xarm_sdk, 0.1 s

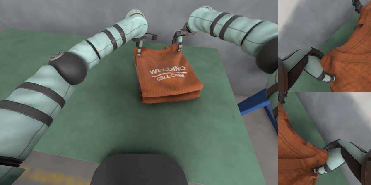R 746 -217 90, -4 -1 -100, 99 16 -4, 59, tips 12 4 105, 18 75 106, 3 75 105. L 711 0 88, -4 0 -100, -100 -2 4, 59, tips 12 -3 104, 18 -75 105, 3 -75 105. Base. Head 0 45. Camera 188 -1 470, 53 0 -85, 0 -100 0
right.set_servo_cartesian([746.5, -217.1, 89.8, -177.8, 0.1, 99.4])
right.set_gripper_position(620)
right.move_thumb(12.4, 3.7, 104.6)
right.move_index(17.6, 75.0, 105.6)
right.move_middle(3.4, 75.2, 105.5)
left.set_servo_cartesian([711.2, 0.2, 87.8, 177.8, 0.1, -88.6])
left.set_gripper_position(626)
left.move_thumb(12.2, -3.2, 104.3)
left.move_index(17.8, -75.2, 105.3)
left.move_middle(3.3, -75.2, 105.4)
base.move(0.0, 0.0, 0.0)
head.move(0.0, 45.0)

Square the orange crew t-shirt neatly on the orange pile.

right.set_servo_cartesian([748.3, -217.0, 89.7, -178.6, 0.2, 99.4])
right.set_gripper_position(690)
right.move_thumb(12.4, -0.4, 104.6)
right.move_index(17.6, 79.2, 105.6)
right.move_middle(3.4, 79.4, 105.5)
left.set_servo_cartesian([713.1, 1.1, 87.9, 178.5, 0.1, -88.6])
left.set_gripper_position(678)
left.move_thumb(12.7, 0.4, 104.3)
left.move_index(17.8, -78.9, 105.3)
left.move_middle(3.3, -78.8, 105.4)
head.move(0.1, 44.9)
